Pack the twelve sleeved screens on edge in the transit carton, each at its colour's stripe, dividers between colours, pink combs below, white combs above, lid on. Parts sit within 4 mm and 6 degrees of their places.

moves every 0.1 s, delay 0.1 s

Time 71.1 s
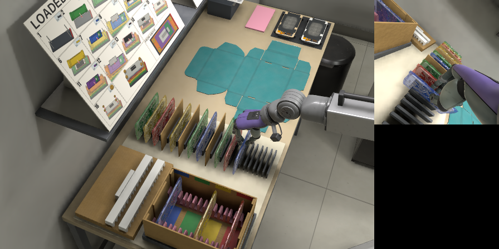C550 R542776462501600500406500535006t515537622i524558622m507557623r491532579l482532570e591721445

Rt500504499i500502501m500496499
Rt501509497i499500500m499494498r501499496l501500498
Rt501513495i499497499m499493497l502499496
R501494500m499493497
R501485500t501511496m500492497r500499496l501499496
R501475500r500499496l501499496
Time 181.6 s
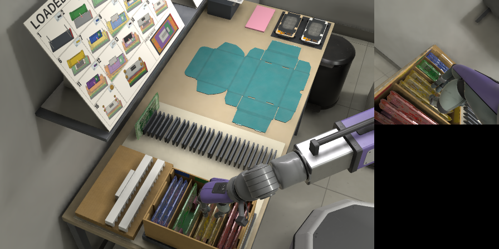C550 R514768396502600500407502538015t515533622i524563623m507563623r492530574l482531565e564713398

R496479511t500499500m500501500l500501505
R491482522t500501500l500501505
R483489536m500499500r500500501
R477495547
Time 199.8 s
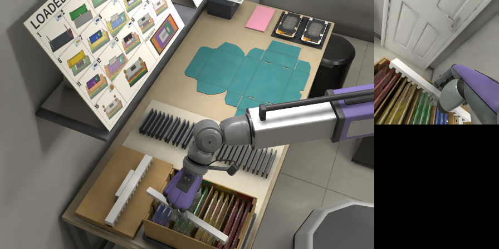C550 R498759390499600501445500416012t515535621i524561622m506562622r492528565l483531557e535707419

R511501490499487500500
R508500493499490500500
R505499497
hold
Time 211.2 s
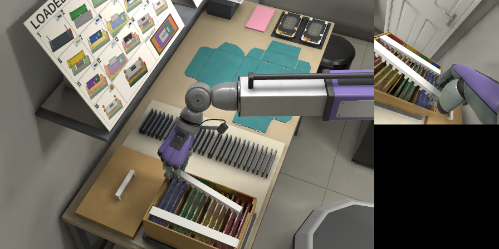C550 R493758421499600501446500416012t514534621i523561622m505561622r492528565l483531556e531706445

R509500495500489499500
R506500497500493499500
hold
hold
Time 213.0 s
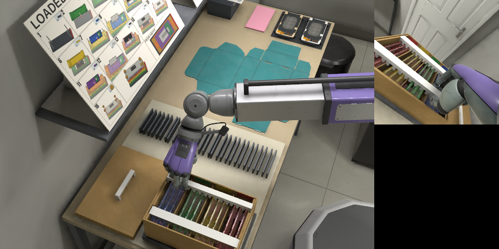C550 R496766419498600494462494408012t514534621i523561622m505561622r492528565l483531556e529715447

hold
R501500500
hold
hold
hold
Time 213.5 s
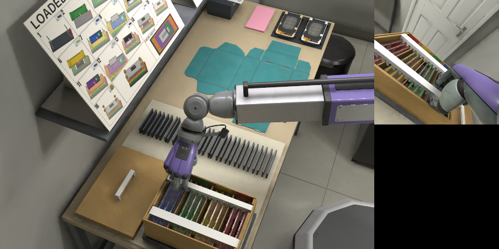C550 R496768419497600494462494408012t514535621i523561622m505561622r492528565l483531556e529716447

R501499501t501509497i499495499m500495498r500500499
R501498501499501500500t501500500i500501500m500499500r500500499l501500500
Rt500499500m500501500r500500499l500500499
Rr499500500l500500501
R501499500t500500499i500500499m500501500r499500500l500500501
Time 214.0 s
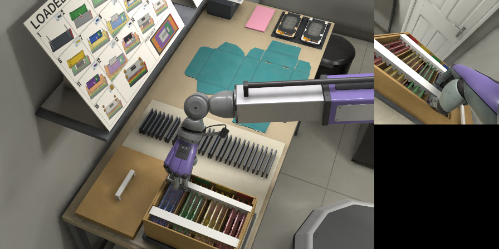C550 R496768419498600494461493408016t514532621i523563622m505563623r492528564l483531555e530716448

R501498500i500501500r500501500l500500501
R501491500t500496499i500504500m500505499r500500501
R501482500t500492500i500509500m500508499r500500504l500499505
R501478500t501491501m501508500r500499506l500500509
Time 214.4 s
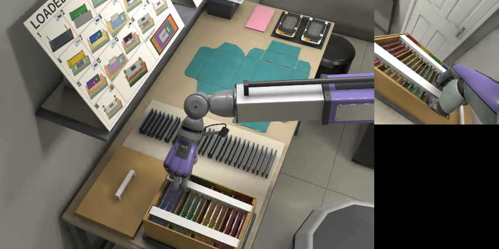C550 R496766419498600494461493408022t514530621i523566622m506566622r492528566l483531556e530715448

R501479501t501495501i500505500m501504500r500502508l500500507
R501486501t501499501i501500501m501500501r500502506l500502509
Rr500501504
Rr500501503
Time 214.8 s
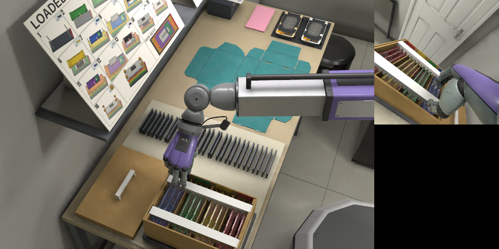C550 R496759419497600494461493408034t515523622i524572623m507571623r492530575l483531566e530709448

Rt500501500i500499500r500501502
Rl500501502
R499499501500501500500i500497500m500499500l500501502
R496499501500504500500t500506499i499495499m500496499l500500501
R491499502500509500500t500501500i500498500m500498500l500500501
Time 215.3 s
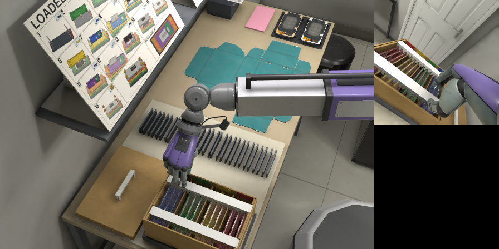C550 R495759419498600494460493409031t515524622i524570623m507570623r492531578l482532569e530709448

R487500503500513500500t500504499i500498499m500497499
R483500505500516500500t500499500i500502500m500501500
R481500505501518500500
R480500506501520499500
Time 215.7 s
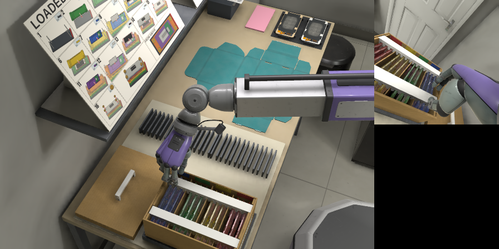C550 R489760420497600494444494418026t515527621i524568622m507568622r492531578l482532570e529709447

R479500505500520499500
R479500505500521500500
R479500505501521500500
R479500505501520500500
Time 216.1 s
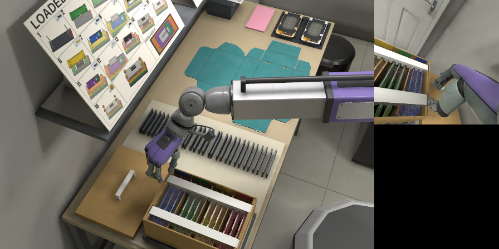C550 R481760422498600495423495436028t515526621i523569623m507569623r492531578l482532570e526709445

R479500505501520500500
R479501505501521500500
R480503505501521500500
R481506504500520500500
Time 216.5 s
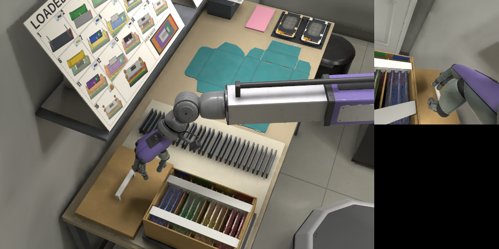C550 R472761424498600497408497460028t515526621i523569623m507569623r492531578l482532570e523710441

R482509504500520500500
R483512505501520500500
R484513504501520499500
R484513504501521499500
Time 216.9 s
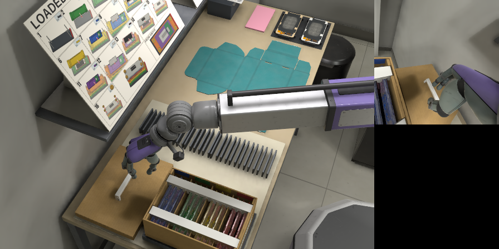C550 R464766426498600498401498487028t515526621i523569623m507569623r492531578l482532570e518713436

R483512504501521500500
R483513504501521500500
R484513504501520500500
R485512504501519499500
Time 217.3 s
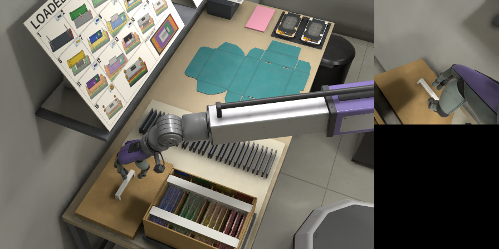C550 R457771428499600498401499516028t515526621i523569623m507569623r492531578l482532570e512717430

R486511504501517499500
R488508503501514500500
R492506502501511500500
R496503501501507500500
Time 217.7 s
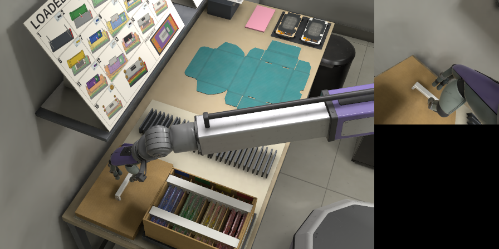C550 R451776429499600499407500537028t515526621i523569623m507569623r492531578l482532570e505721426

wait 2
R501499500500500500500
hold
R501500500
R502506501
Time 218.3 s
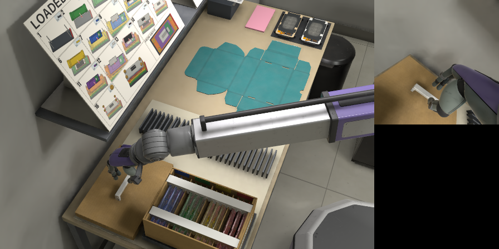C550 R451777429500600500409500541028t515526621i523569623m507569623r492531578l482532570e503722424

R502513501
R502516500
R501515500m500499500
R501509500500500500500t500504500i500497500m500496500
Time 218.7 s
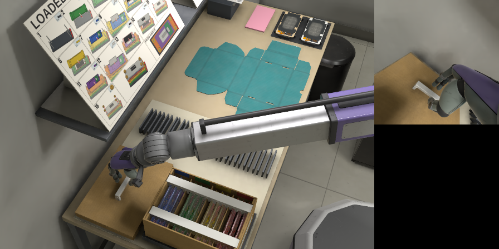C550 R451781429500600500409500541028t515526621i523569623m507569623r492531578l482532570e503726424

R501504500
R501501500m500496500
Rt500503500i500497500m500496500
Ri500497500m500496500
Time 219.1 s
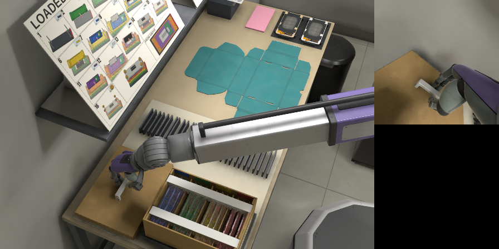C550 R451784429500600500409500541021t515530621i523566623m507565623r492531578l482532570e503729424

Rt500503500i500497500m500496500
Ri500497500m500496500
Rt500503501i500497500m499500500
Rt499503501i500497500m500501500
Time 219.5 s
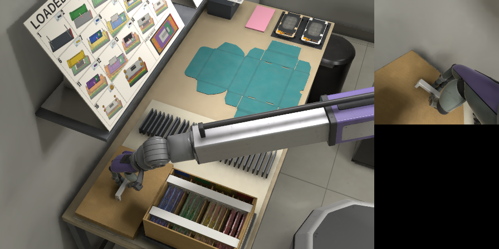C550 R451784429500600500409500541015t516532621i523563623m507561623r492531578l482532570e503729424

Rt499504500i500496499
Rt500499500i500496499
Rt500505498i500499499m500498499
Rt502514495i499495499m499494498r500500497l501500499
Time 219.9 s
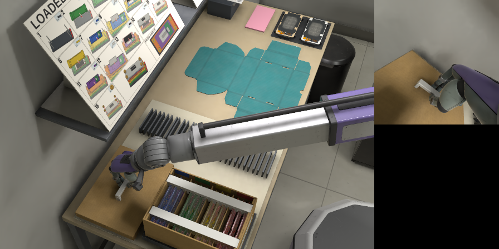C550 R451784429500600500409500541013t515533622i524560622m507562623r492531578l482532570e503729424

R502493500t503523491i498491498m499489496r500499496l501499496
R502485500t503523490i498488497m499488495r500499496l502499496
R503473499i498487496r500499496l502499496
R503462499t502522490r500499496l501500496
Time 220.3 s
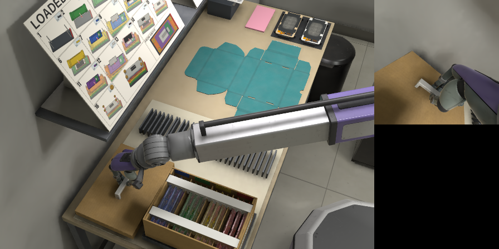C550 R451781429500600500409500541009t515536622i523560622m506560623r492530575l483531566e503727424

R504452499r500499496l501499496
R505445499r500499496l501499496
R508444497500499500500r500499496l501500496
R512448495500497500500r500499496
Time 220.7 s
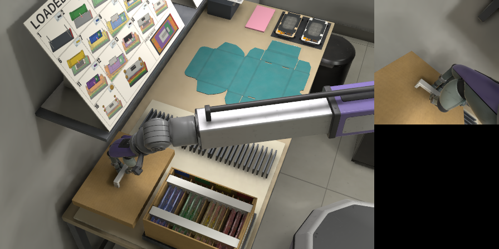C550 R452762429500600500409500541009t515536622i523560622m506560623r492529570l484530561e505712423

R521460491500493500500r500499496
R532478486500487500500r500499496l500500498
R538492483500482500500
R535498484500480500500
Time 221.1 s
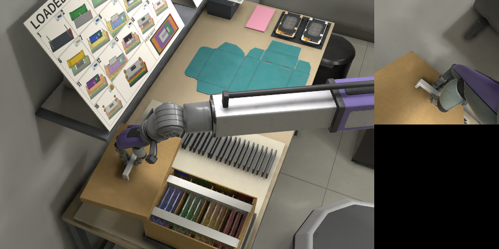C550 R462749424500600500404500529009t515536622i523560622m506560623r492528566l484531558e513699423

R529499486499479500500
R524500487499479499500r500501498
R522501488499480499500
R521501489500480500500
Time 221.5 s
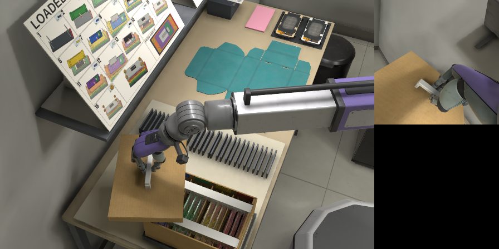C550 R473749419500600500400500501009t515536622i523560622m506560623r492528565l484530557e525699424

R521501489500480500500
R521501489499480500500
R521501488499480500500
R521501488499479500500
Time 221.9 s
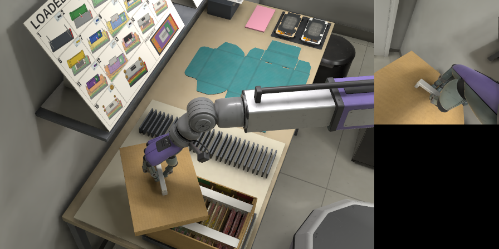C550 R481750414500600500403500474009t515536622i523560622m506560623r493528565l483530557e532699427

R522501488500479500500
R522501489500480499500
R522501488499480499500
R521501488499480499500
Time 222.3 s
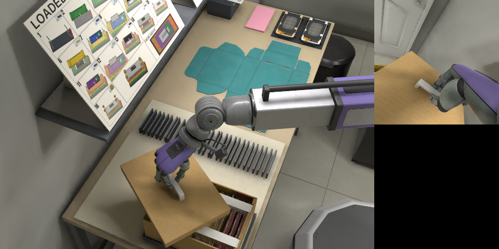C550 R489751409500600501414500448009t515536622i523560622m506560623r493528565l483530557e537700428

R521501488499480500500
R521502489500480500500
R521502489500479499500
R521502488499479499500
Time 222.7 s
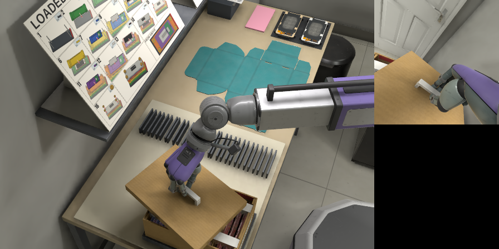C550 R498752404499600500432500427009t515536622i523560622m506560623r493528565l483530557e539700429

R520501489499481499500
R519501490500483500500
R515501492500486500500
R512500494500489499500m499488494r499500498
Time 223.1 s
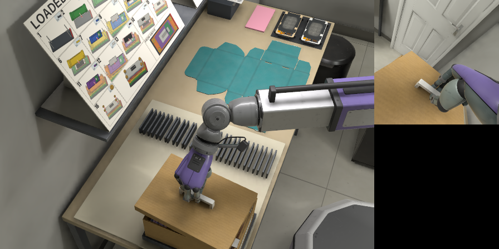C550 R505752400499600500452500412009t515536622i523560622m506560623r493528565l483530557e541701429

R507500497500494499500
hold
R502499500499499500500
hold
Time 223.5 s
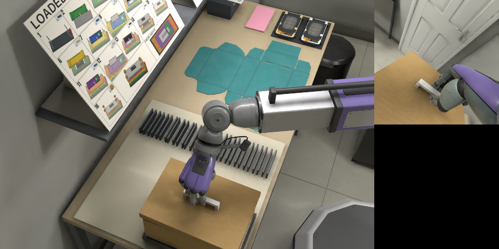C550 R507753399500600500459500409008t515536622i523560622m505560622r492528564l483530556e541701428

hold
hold
R503500501499500500500
R504502501498499501500
R504503502498499502500
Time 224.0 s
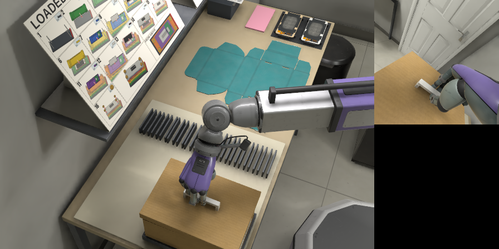C550 R508753399500600499460499408008t515536622i523560622m505560622r492528564l483530556e541702428

R503503502498500503500
R500502500
R498501499
R498502499500500499500
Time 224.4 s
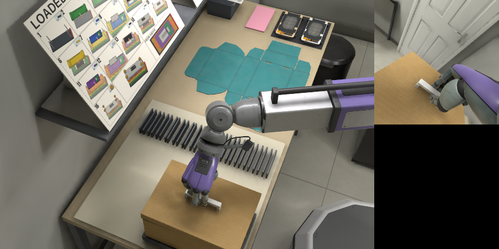C550 R508754399497600496460495408008t515536622i523560622m505560622r492528564l483530556e543704430

R499504500
R500505500501500498500
R500504500502500498500
R500504500502500498500
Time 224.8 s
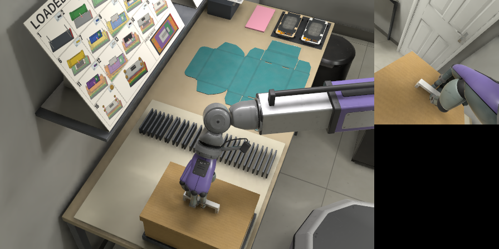C550 R507756399498600497460496408008t515536622i523560622m505560622r492528564l483530556e541705429

R500505500501500498500
R501505500
R501504500
R501504500
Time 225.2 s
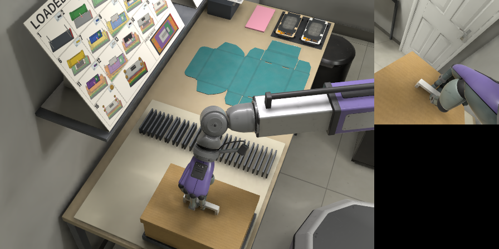C550 R507759398501600499460499408008t515536622i523560622m505560622r492528564l483530556e539707428

R501504500
hold
hold
R501500501501499500500t501516493i498490497m500491496
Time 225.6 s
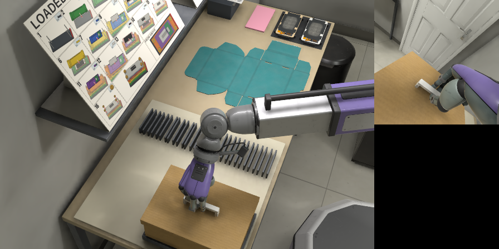C550 R507760398501600499460499408008t515536622i523560622m505560622r492528564l483530556e539708428

R501499501t500506498i499497499m500497499r500500499
Rt500499500i500501500m500501500r500500501
R501498501r499500500
R501491501r500500499
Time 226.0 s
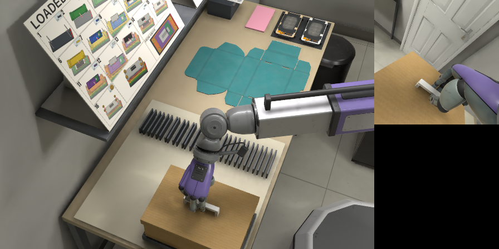C550 R507760398501600500461500408011t515535622i523561622m505561623r492528565l483530557e539708428

R501482501r500500499
R502475504500502500500t500499500i500502500m500502500
R504475507500505500500t500494500i500507500m500506500r500500502l500500502
R507478514500510500500t500488499i500512500m500511500r499501505l500500506
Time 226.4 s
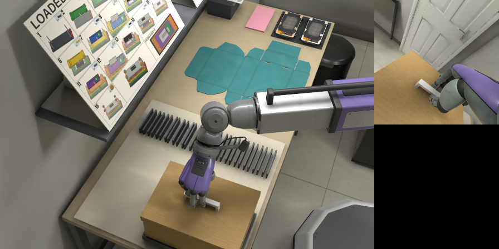C550 R508753399501600500459500409014t515533622i523562622m505562623r492528565l483530557e540703428

R510483520500515500500t500487499i500513500m501512500r500501505l499501510
R512486525500519500500t500488500i500513500m501512500r500501504
R512487527501521501500t500491500i500510500m501509500r500502505l500501504
R512488527501521501500i500505500r499502505l500501502
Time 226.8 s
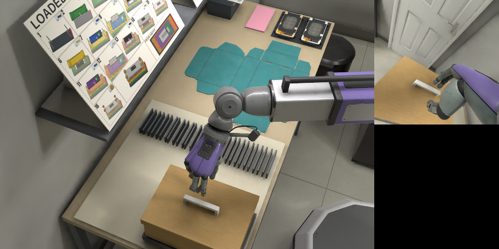C550 R511747407501600499441500419043t515519622i523578623m506576623r492529572l482531565e548697433

R512488527501520501500r499502504l500501502
R512488525501519500500i500499500r499501503l500501502
R511490522501517500500r500500502l500501504
R508492516500513500500
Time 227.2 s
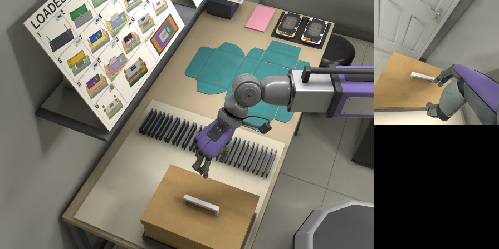C550 R515742418500600500421500439050t515516622i523581623m506580623r491531577l482532567e559693438

R505494512500509501500
R503497507
hold
R501499501
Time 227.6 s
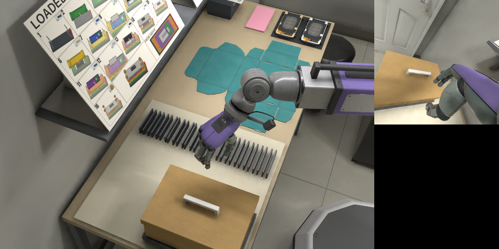C550 R517741422500600500415500447050t515516622i523580623m506580623r491531578l482532570e564691439

hold
hold
hold
hold
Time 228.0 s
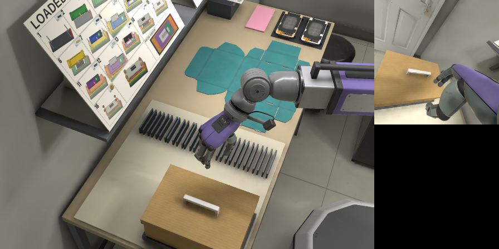C550 R517741422500600500415500447050t515516622i523580623m506580623r491531578l482532570e564691440

hold
hold
hold
hold
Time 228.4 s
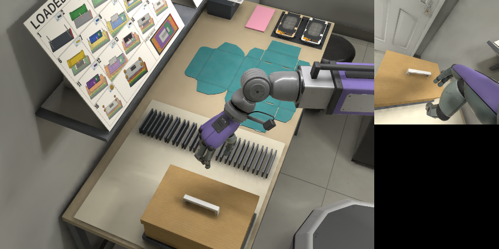C550 R517741422500600500415500447050t515516622i523580623m506580623r491531578l482532570e564691440

done
